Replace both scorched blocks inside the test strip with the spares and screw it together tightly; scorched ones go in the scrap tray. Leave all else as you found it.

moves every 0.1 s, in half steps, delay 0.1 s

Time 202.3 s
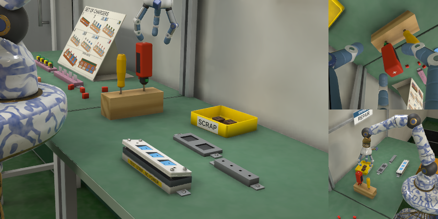C516 R494551621492599514418485555069t500455647i536521646m464521647e453464549

R482500552487536494500t500506499i497498499m503498499
R483500548487534494500t500502500i504502501m496503501
R485500544489532495500
R486502538491528495500i503502501
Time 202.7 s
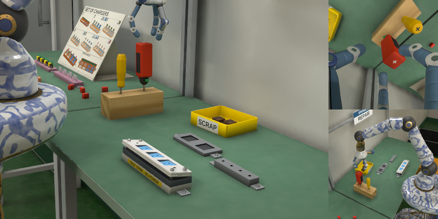C516 R490551631497600505434494575061t500460646i532518646m468519646e452466560

R490508529493520496500
R494514517497512498500m499500500
R498512508498506499500
hold
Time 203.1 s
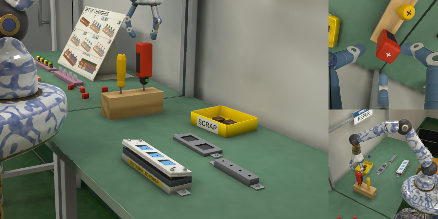C516 R488552638500600500447500585066t500459646i535520647m465521647e452469568

R500500500
hold
R500504500
R496526502
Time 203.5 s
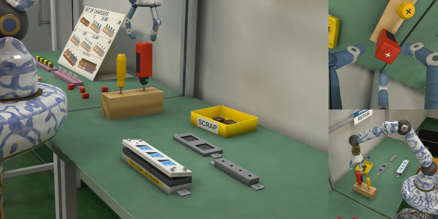C516 R488553638500600500448500585066t500459646i535520647m465520647e452469568

R494552506
R495572504
R498580503
R498580499
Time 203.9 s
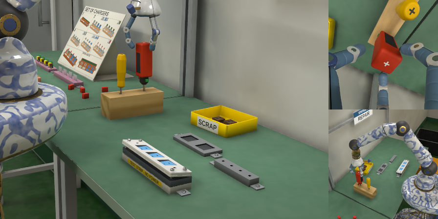C516 R487563639500600500448500585066t500459646i535520647m464520647e454472570

R500574500
R498560499
R498544499
R501522498
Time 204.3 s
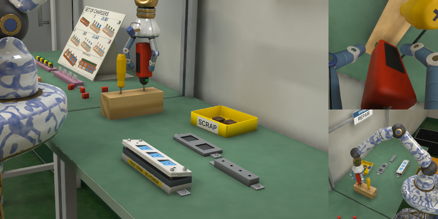C516 R487578639500600500448500585066t500459646i535520647m464520647e457477574

R500508500
R500500500
hold
hold
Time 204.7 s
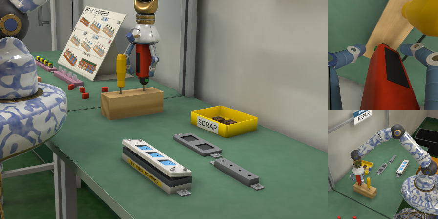C516 R487581639500600500448500585066t500459646i535520647m464520647e458478575

hold
R500472500
R500444500
R500422500
R500416500
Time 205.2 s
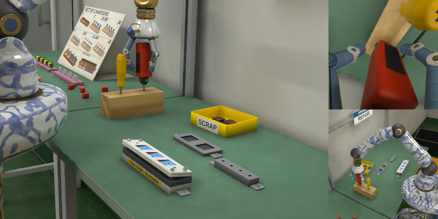C516 R487576639500600500448500585066t500459646i535520647m464520647e456476573

R502416501
R500424500
R500442500
R500458500
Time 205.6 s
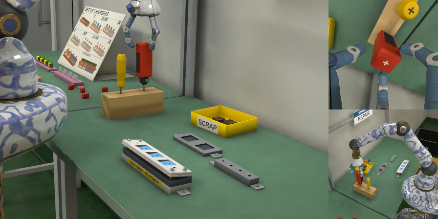C516 R487558639500600500448500585066t500459646i535520647m464520647e452470569

R500478500
R500492500
hold
hold
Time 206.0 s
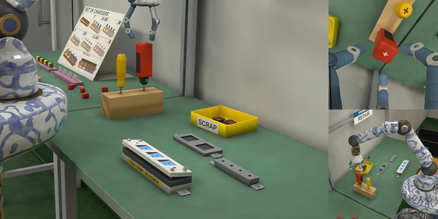C516 R487553639500600500448500585066t500459646i535520647m464520647e451469569

hold
Rt500494502i506503502m495503502
Rt500480504i514508503m486508503
Rt500468502i526515502m474515502
Rt500467498i527516499m473516499
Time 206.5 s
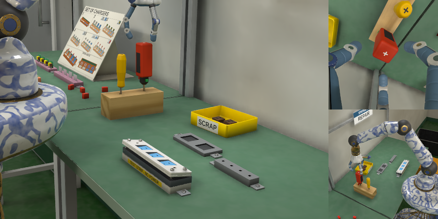C516 R487553639500600500448500585087t500446650i544525649m456525649e451469569

hold
Ri513508497m487507497
Rt500496499
Rt500499500i504502499
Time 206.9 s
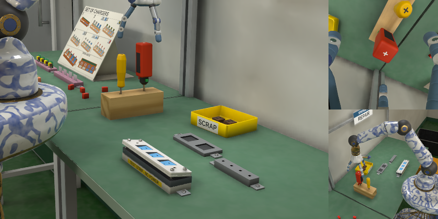C516 R487553639500600500448500585142t500419647i569540648m431540648e451469569

Rt500499499
R500500496500502500500t500505500i497498500m502499500
R501498472499508502500t500513500i492496500m507496500
R499494443498516503500i490494500m510495500
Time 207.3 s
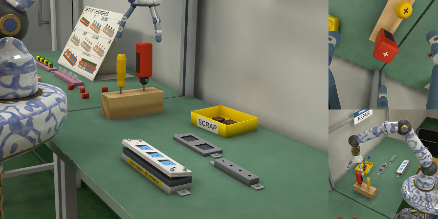C516 R487553638500600500449500586142t500421647i569540647m430540647e451469569

R498496415496524507500t500510499i491495499m509495499
R497500397493530507500t500506499i491495499m509495499
R498502389493534507500t500504500i491495500m509495500
R497500386493534507500t500504500i490494500m510494500
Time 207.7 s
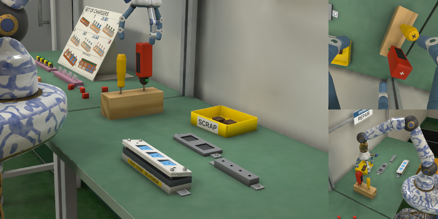C516 R486553620496600498465501594116t500435646i557533647m443533647e447463559

R496500383490534508500t500505500i490494500m510494500
R496502383490534508500t500507500i490494500m510494500
R498502384489534507500t500508500i490494500m510494500
R498500384489534507500t500508500i490494497m510494498
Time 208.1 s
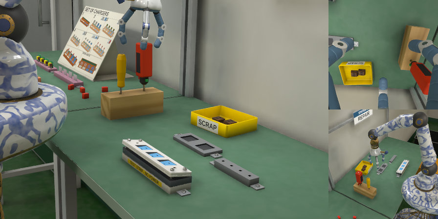C516 R485553595490599495490504599094t500441646i545526647m454526647e439457549

R497500386489532507500t500508500i490494494m510494494
R497502386489532507500t500508500i490494490m510494490
R497502386487532506500t500508500i489494488m511494488
R497502386488534504500t500511495i490494492m510494492
